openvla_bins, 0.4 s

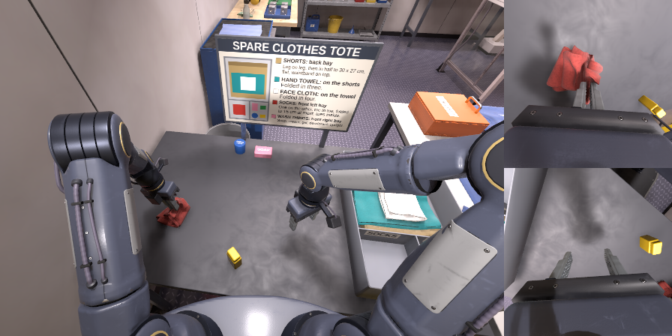R 151 157 664, 0 66 75, -88 36 -31, 62. L -284 140 809, 23 68 69, 94 1 -33, 7. Base. Head 0 49. Camera 785, 0 -66 -75

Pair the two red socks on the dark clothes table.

128 128 128 128 128 128 143 112 129 136 124 140 117 18 128 128 128 128 128
